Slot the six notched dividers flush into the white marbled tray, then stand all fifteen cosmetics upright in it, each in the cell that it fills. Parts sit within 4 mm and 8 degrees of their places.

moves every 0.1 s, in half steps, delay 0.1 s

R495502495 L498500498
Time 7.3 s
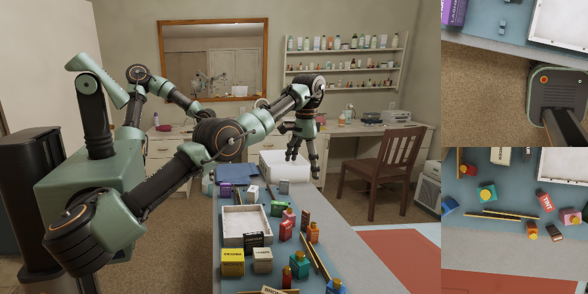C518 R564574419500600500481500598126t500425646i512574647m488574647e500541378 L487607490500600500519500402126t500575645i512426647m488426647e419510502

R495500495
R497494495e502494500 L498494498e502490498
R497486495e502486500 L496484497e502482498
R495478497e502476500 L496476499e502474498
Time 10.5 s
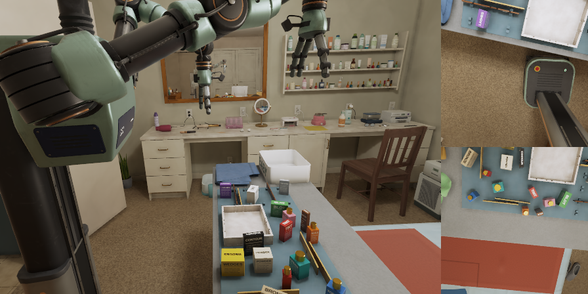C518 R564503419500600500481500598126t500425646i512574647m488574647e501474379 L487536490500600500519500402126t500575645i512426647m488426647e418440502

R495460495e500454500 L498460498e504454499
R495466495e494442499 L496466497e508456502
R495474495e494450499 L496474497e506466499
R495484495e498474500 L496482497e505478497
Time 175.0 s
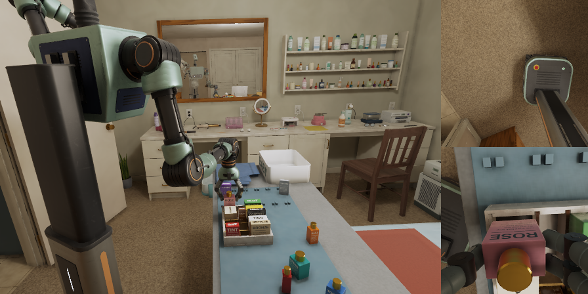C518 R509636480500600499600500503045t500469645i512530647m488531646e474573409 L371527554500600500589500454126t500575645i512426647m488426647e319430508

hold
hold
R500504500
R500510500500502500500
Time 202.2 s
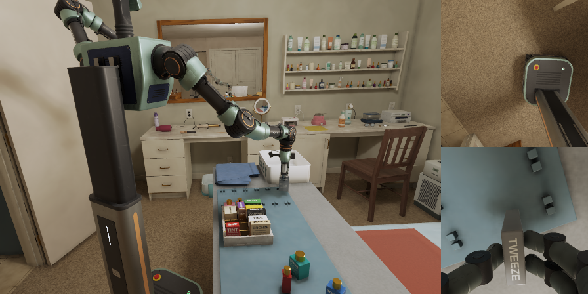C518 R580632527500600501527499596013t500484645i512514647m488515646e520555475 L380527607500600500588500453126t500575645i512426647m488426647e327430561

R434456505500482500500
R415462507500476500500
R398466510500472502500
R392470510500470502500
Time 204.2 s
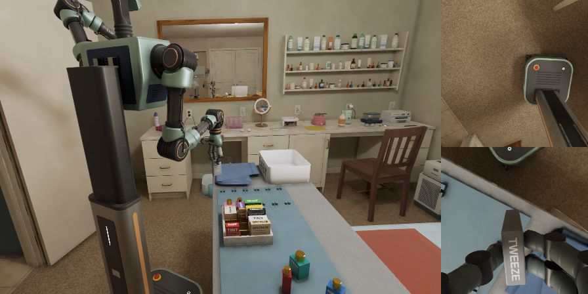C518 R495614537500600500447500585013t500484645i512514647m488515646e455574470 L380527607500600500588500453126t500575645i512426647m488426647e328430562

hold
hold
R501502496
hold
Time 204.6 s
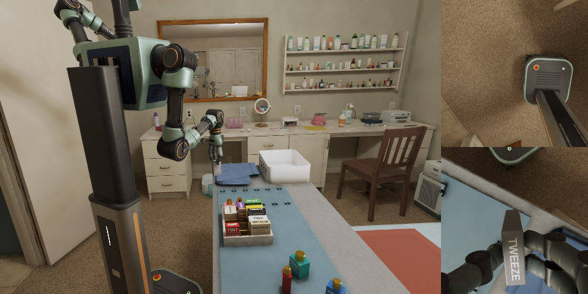C518 R495614537500600500447500585013t500484645i512514647m488515646e455574470 L380527607500600500588500453126t500575645i512426647m488426647e327430562

hold
hold
hold
B500500499
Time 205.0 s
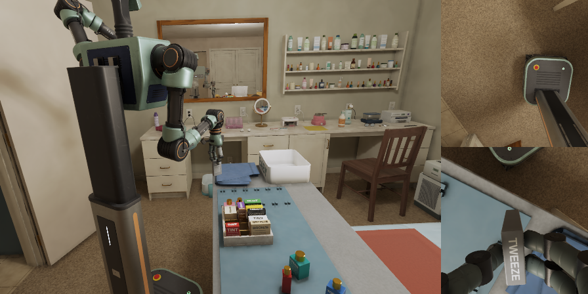C518 R495614536500600500447500585013t500484645i512514647m488515646e455574470 L380527607500600500588500453126t500575645i512426647m488426647e327430562

B498498492
B494494479
B490490465
B486487452
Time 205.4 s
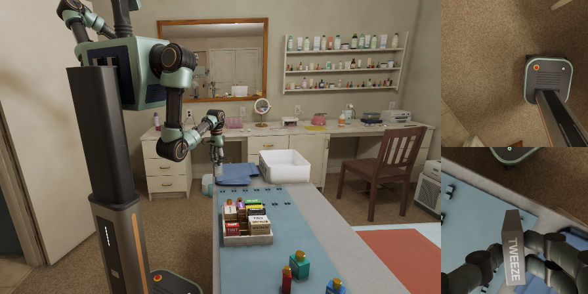C518 R497614531500600500451500587013t500484645i512514647m488515646e455574467 L385528607501600499586499449126t500575645i512426647m488426647e330430562

B483485441
B480483433
B479481427
B479481427
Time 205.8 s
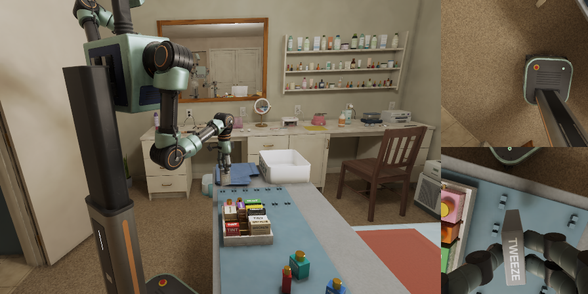C518 R506614503500600500468500595013t500484645i512514647m488515646e453574450 L410527597500600500575500434126t500575645i512426647m488426647e346430565

B480482430
B481484435
B483485442
B486488454
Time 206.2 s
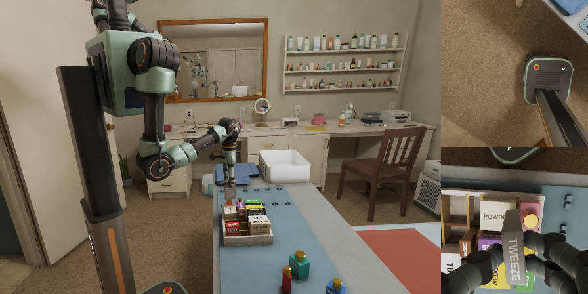C518 R510614471500600500488500599013t500484645i512514647m488515646e446574429 L435527583500600500560500420126t500575645i512426647m488426647e366430564

B490491466
B495495480
hold
hold
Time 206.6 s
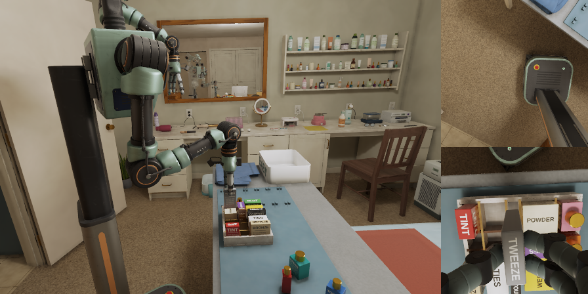C518 R509614456500600501496499600013t500484645i512514647m488515646e442574419 L444527574500600500553500415126t500575645i512426647m488426647e377429562

hold
hold
Ri500493497
hold
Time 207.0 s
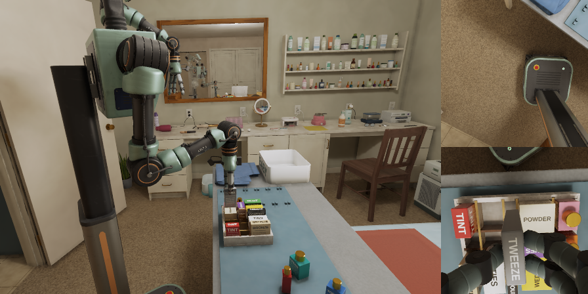C518 R509614458500600500496500600013t500484645i512514647m488515646e442574420 L444527576500600499553499415126t500575645i512426647m488426647e376430562

hold
hold
hold
hold
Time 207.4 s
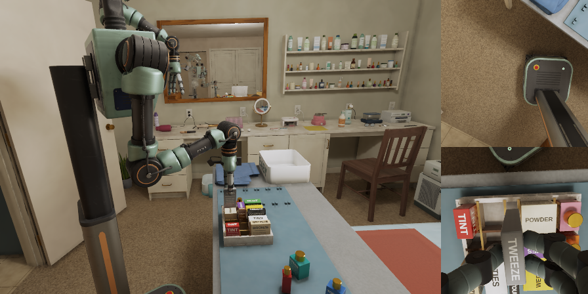C518 R509614457500600500496500600013t500484645i512514646m488515646e442574419 L444527575500600500553500415126t500575645i512426647m488426647e376430562

R501516494500504500500
R502532490500506498500
R500550492
R499560496
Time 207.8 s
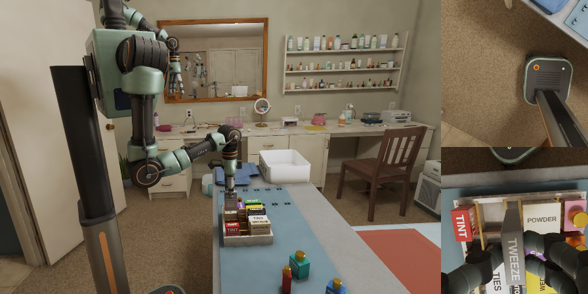C518 R510620457501600500499500600013t500484645i512514646m488515646e441574417 L444527576500600500553500415126t500575645i512426647m488426647e376430562

R498556498
R500542498
R500524498
R498508498
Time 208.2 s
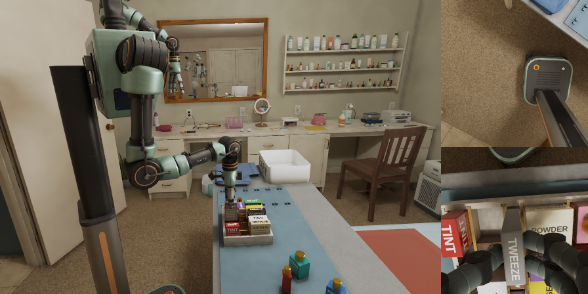C518 R510629457501600500499500600013t500484645i512514646m488515646e441574416 L444527576500600500553500415126t500575645i512426647m488426647e376430562

hold
hold
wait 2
R500504498
R500506498
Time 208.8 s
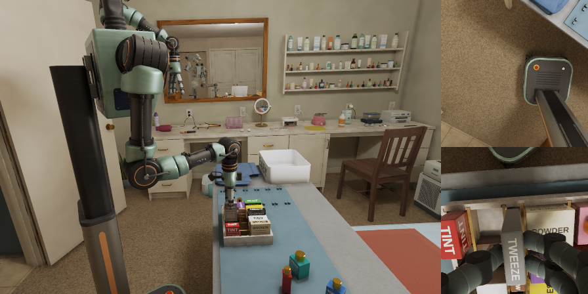C518 R510629457501600500499500600013t500484645i512514646m488515646e441574416 L444527576500600500553500415126t500575645i512426647m488426647e376430562

R498508498
R498510498
R498512498
R498514498
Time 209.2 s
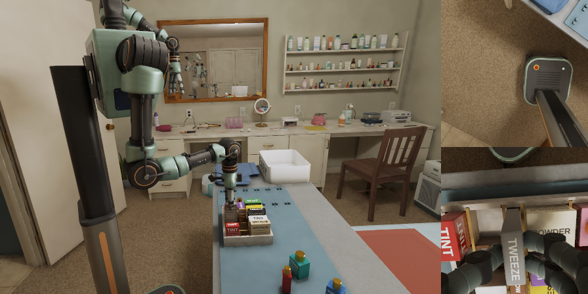C518 R510631457501600500499500600013t500484645i512514646m488515646e441574415 L444527576500600500553500415126t500575645i512426647m488426647e376430562

R498512498
R498508498
hold
hold
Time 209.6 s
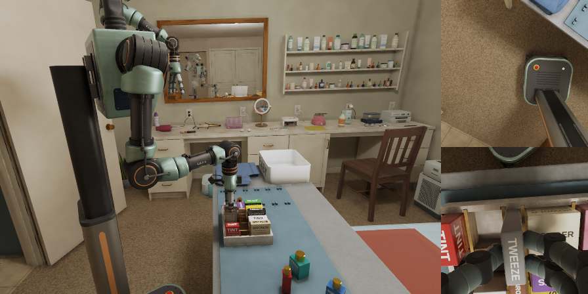C518 R510633456501600500499500600013t500484645i512514646m488515646e441574415 L444527576500600500553500415126t500575645i512426647m488426647e376430562

hold
hold
R498512500
R498524500500502498500
R500528498
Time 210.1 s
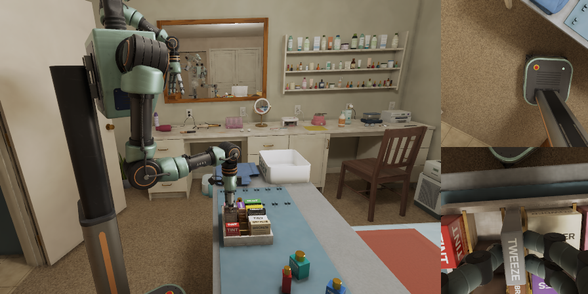C518 R509634457501600500499500600013t500484645i512514646m488515646e441574415 L444527576500600500553500415126t500575645i512426647m488426647e376430562

R498526498t500505498i500495498m500495498
R500518498t500502499i500498499m500498499
R498510498t500499500i500501500m500501500
Rt500498500i500502500m500503500
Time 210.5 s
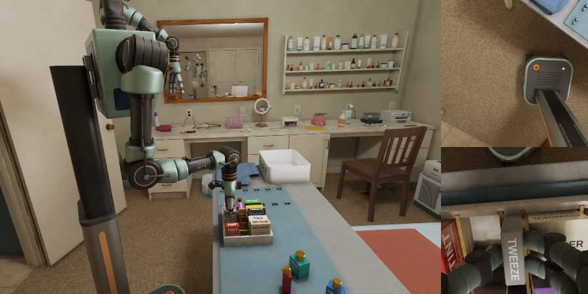C518 R510639457502600500500500600014t500483645i512514646m488515646e441574415 L444527576500600500553500415126t500575645i512426647m488426647e376430562

Rt500497500i500503500m500504500
Rt500497500i500504500m500504500
R500498498i500504500
R500482498t500498500i500503500
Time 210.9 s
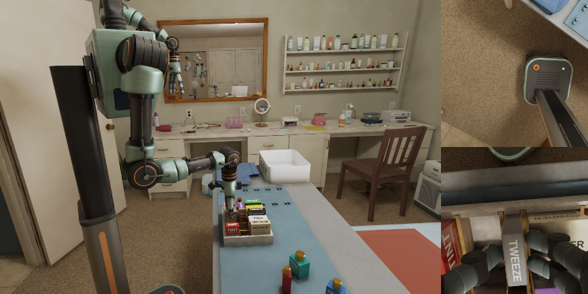C518 R509639457502600500500500600021t500480645i512518646m488519646e441574415 L444527576500600500553500415126t500575645i512426647m488426647e376430562

R500464498t500496500i500505500m500504500
R506458491500498500500t500488500i500512500m500512500
R517462477498496500500t500481500i500519500m500519500
R540476455500492500500
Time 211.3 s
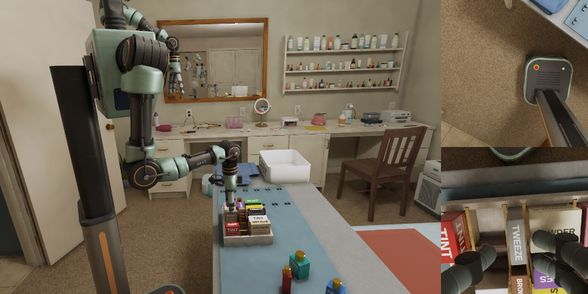C518 R511631455502600500499500600037t500472645i512526647m488526647e441574414 L444527576500600500553500415126t500575645i512426647m488426647e376430562

R560490435500490500500
R571500421500488502500
R574504417502486502500
R575504415502484500500
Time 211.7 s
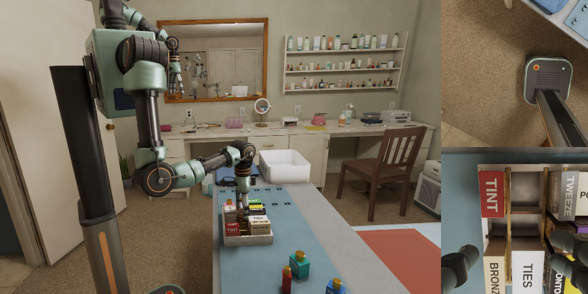C518 R526629439501600500489500599062t500460645i512539646m488539646e460571393 L444527575500600500553500415126t500575645i512426647m488426647e376430562

R571504421500486500500
R571506421500486500500
R571506421500486500500
R574508419500486500500
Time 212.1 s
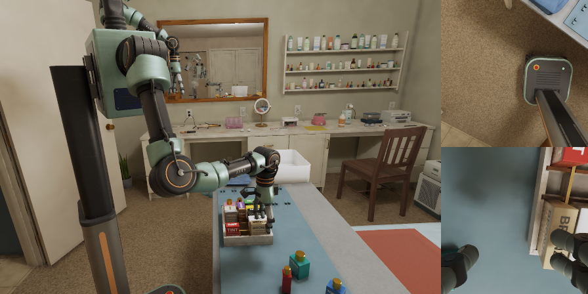C518 R539630424500600500480500598062t500460645i512539646m488539646e472565381 L444527575500600500553500415126t500575645i512426647m488426647e376430562

R571512421500486500500
R571514421500486500500
R564516427500488500500
R551518441500490498500
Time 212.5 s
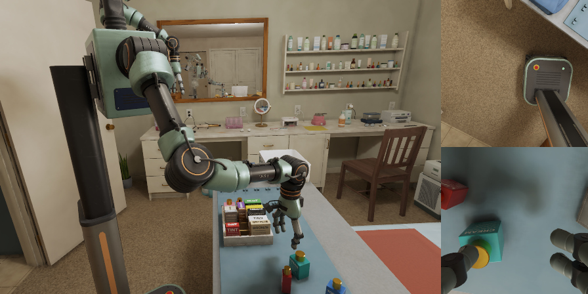C518 R555632407499600501470499595062t500460645i512539646m488539646e483557375 L444527575500600500553500415126t500575645i512426647m488426647e376430562

R535520460500492498500
R514514480
hold
hold
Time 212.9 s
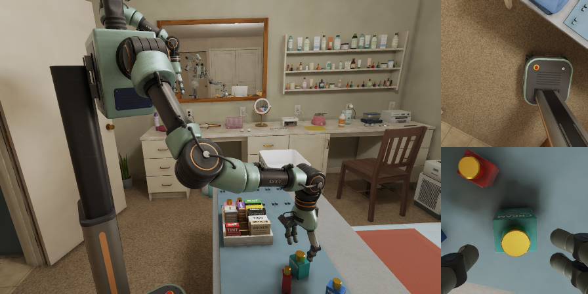C518 R562635400500600501465499594062t500460645i512539646m488539646e488555376 L444527575500600500553500415126t500575645i512426647m488426647e376430562

R498500500
R498502500
R500514502498500500500
R500528502
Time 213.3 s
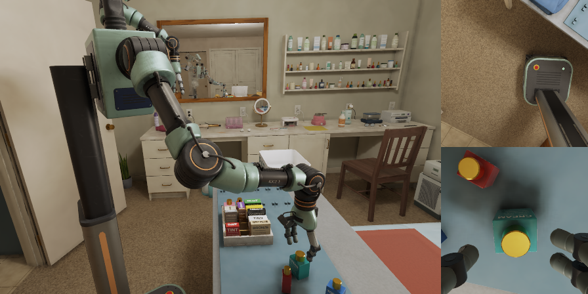C518 R561635400500600501465499594062t500460645i512539646m488539646e488555376 L444527575500600500553500415126t500575645i512426647m488426647e376430562

R500540502
R498546500t500504500i500496500m500496500
R496544499t500505500i500495500m500495500
R498534500t500505500i500495500m500495500
